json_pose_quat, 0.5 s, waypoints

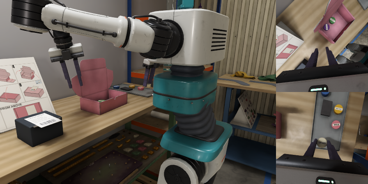R 439 -323 73, 21 0 -98, 0 -100 0, 44. L 464 209 162, 2 -24 -97, -60 -78 18, 34. Base. Camera -267 742 361, 57 -78 -26, -80 -59 1
{"right": {"position": [0.439, -0.323, 0.073], "rotation": [0.001, -0.995, 0.002, -0.105], "gripper": 0.044}, "left": {"position": [0.464, 0.209, 0.162], "rotation": [0.111, 0.941, -0.315, 0.046], "gripper": 0.034}, "base": [0.000, 0.000, 0.000]}

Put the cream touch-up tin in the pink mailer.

{"right": {"position": [0.448, -0.208, 0.097], "rotation": [-0.014, -0.988, 0.114, -0.104], "gripper": 0.039}, "left": {"rotation": [0.109, 0.942, -0.314, 0.044]}}
